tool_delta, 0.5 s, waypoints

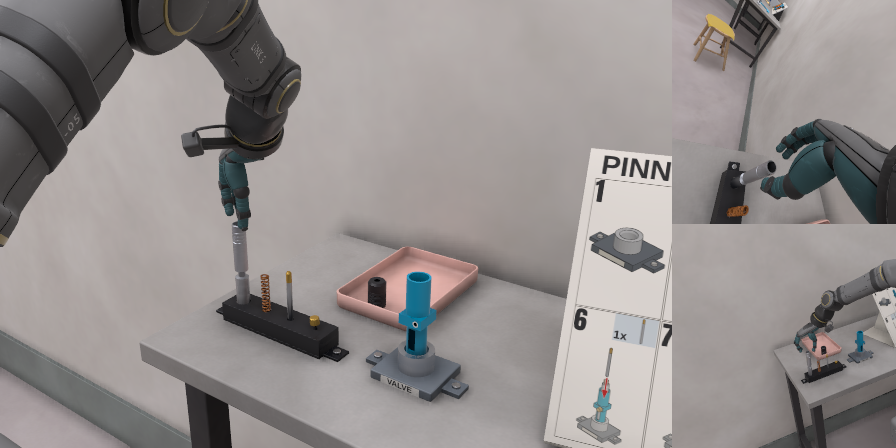R -124 335 830, 0 100 1, -34 -1 94, 36, tips 13 15 105, 20 64 106, 6 64 106. Base. Camera 1284, 0 39 92, 100 1 0

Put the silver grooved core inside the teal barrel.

R501501518501500497501t500500500i500500500 B500500500
